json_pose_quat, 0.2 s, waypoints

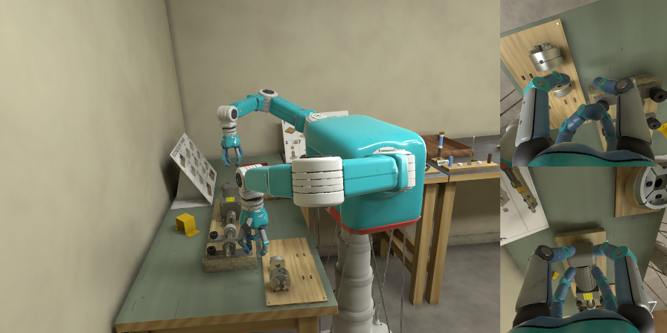R 404 -335 201, -1 0 -100, -49 87 0, 38, tips 0 -26 123, 26 0 123, 0 26 123, -26 0 123. L 403 180 107, 2 4 -100, 92 39 4, 0, tips 0 28 123, 35 0 123, 0 17 79, -35 0 123. Base. Camera 501 958 634, -12 -93 -33, -98 16 -8
{"right": {"position": [0.404, -0.335, 0.201], "rotation": [0.002, 0.252, -0.968, -0.002], "gripper": 0.038, "thumb": [0.000, -0.026, 0.123], "index": [0.026, 0.000, 0.123], "middle": [0.000, 0.026, 0.123], "ring": [-0.026, 0.000, 0.123]}, "left": {"position": [0.403, 0.180, 0.107], "rotation": [0.001, -0.554, -0.832, -0.023], "gripper": 0.000, "thumb": [0.000, 0.028, 0.123], "index": [0.035, 0.000, 0.123], "middle": [0.000, 0.017, 0.079], "ring": [-0.035, 0.000, 0.123]}, "base": [0.000, 0.000, 0.000]}

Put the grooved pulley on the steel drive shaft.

{"right": {"position": [0.404, -0.334, 0.200], "rotation": [0.002, 0.248, -0.969, -0.002]}, "left": {"position": [0.380, 0.174, 0.105], "rotation": [0.000, -0.400, -0.916, -0.030], "thumb": [0.000, 0.029, 0.123], "index": [0.034, 0.000, 0.123], "middle": [0.000, 0.017, 0.080]}}
